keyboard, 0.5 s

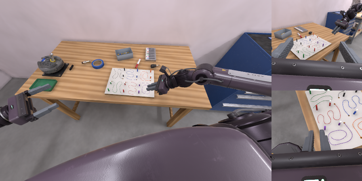R 82 494 349, -69 68 23, 34 2 94, 13. L -353 354 209, 78 7 62, 62 -1 -78, 110. Camera 659, 0 83 55, 100 0 0

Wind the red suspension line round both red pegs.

R> a50 f62 w17 k4 e2 l12 L> f1
